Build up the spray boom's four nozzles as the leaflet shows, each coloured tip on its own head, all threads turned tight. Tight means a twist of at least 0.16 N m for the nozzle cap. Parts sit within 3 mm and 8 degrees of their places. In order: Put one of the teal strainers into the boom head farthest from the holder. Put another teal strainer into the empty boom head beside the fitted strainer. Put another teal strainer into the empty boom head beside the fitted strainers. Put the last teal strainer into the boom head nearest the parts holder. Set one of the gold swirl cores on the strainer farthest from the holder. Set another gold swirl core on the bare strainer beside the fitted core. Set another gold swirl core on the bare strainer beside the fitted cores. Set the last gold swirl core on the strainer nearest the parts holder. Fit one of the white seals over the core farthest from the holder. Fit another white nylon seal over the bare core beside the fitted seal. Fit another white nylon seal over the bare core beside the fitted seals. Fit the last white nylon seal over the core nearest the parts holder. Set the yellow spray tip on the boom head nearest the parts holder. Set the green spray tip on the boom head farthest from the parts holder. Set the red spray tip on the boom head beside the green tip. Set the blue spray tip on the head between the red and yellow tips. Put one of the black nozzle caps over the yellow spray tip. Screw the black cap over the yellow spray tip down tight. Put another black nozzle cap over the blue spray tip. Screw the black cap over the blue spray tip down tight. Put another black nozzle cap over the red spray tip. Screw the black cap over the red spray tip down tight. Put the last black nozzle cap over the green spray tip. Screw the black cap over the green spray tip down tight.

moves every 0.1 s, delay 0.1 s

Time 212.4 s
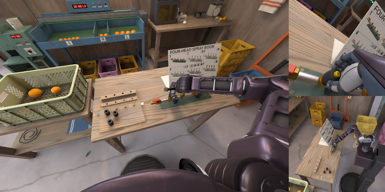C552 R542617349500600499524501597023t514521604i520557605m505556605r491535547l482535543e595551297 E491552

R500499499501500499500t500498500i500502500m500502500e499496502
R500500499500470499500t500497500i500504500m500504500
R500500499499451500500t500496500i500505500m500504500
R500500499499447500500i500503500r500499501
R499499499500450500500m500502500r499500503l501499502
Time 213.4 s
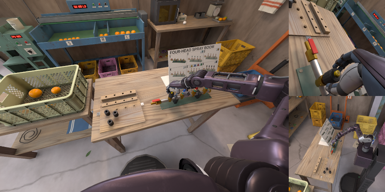C552 R542617349501600500423501564034t513516604i520563605m505562605r492533553l482533547e601547289 E491552

R498500499500461501500l500500501
R498499499500454501500r500500502l500500501e486517516
R498499499500447500500t500504500i500496500m500496500l500500502
R498499499500443500500t499505500i500495500m500495500
R498499499500444500500t499505500i500495500m500495500r500500501e464501534
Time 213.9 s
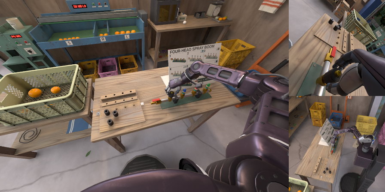C552 R542616349501600500401501488030t513518605i520561605m505560605r492534555l482533549e595554297 E491552

R499500499500464500500t500504500m500495500
R499499499500491500500t500501500i499499500m500499500
R501500498500520499500t500508498i499496499m500497499r500500499l500500499
R501500498500541499500t500515496i499493498m500494497r500500497l500500498
R500499499501552500500t502520494i499490497m500491496l501500498
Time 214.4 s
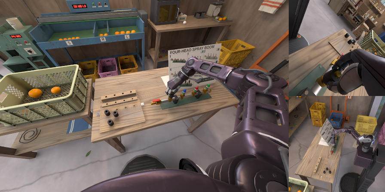C552 R542617349501600500406501467024t512521604i520558605m505558606r492534555l482533550e588555303 E491552

R500499499501554500500t503519494m500490496r500500497l501500498e530491468
R500499499501550500500l501501498
R499499499500544500500r500500498
R499499499500541500500i498490497r500500498l500500498
R499499499501538501500e506488490
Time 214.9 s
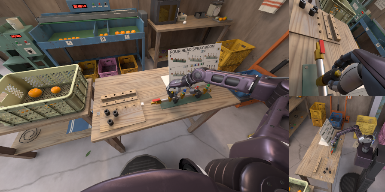C552 R542617349501600499414502551022t512523604i521558605m505558605r492534551l483534546e600551291 E491552

R499499499501536501500r500500498l500500498
R499499499500536500500
R499499499500541500500
R499499500501547500500r499501499l500501499
R499499500501551500500
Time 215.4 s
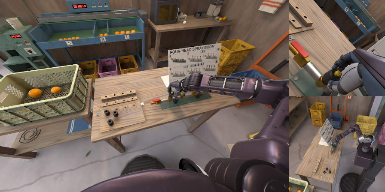C552 R542617349501600499466501594022t512523604i520558605m505558605r492534549l482534544e601550289 E491552

R500499500501553500500t503516495i498491498m500491497r500501499e478503527
R500499500501541500500t501507498i499496499m500496499
R500499500501524500500t499500500i500501500m500501500r500499501l500499500
R500499500500497500500t499498500i500503500m500503500r500499501e502496499
R500499500499471500500t500497500i500505500m500505500e514495484
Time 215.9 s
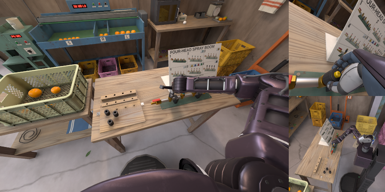C552 R542617349500600500527500596026t512520604i520559605m505559605r492534549l482534544e594551298 E491552

R500499499500457500500
R500500498500452500500i500501500
R499500498500453500500t500498500r500500501l501500501
R499499500500457500500i500500501r500500503l501499502
R499499500500461501500i500501500l500499504
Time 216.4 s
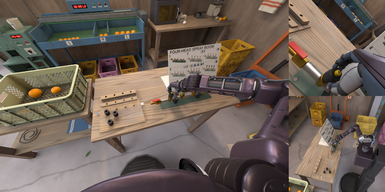C552 R542617349501600499451501587033t512517604i520562605m505563605r492533550l482533545e601549289 E491552

R499499500500464501500
R499499501501465500500r500500502
R499499500501463500500l500500501
R499499499500457500500r500500502l501500501
R498499499500453501500t500505500i500496500m500495500r500500503l501500502e486518516
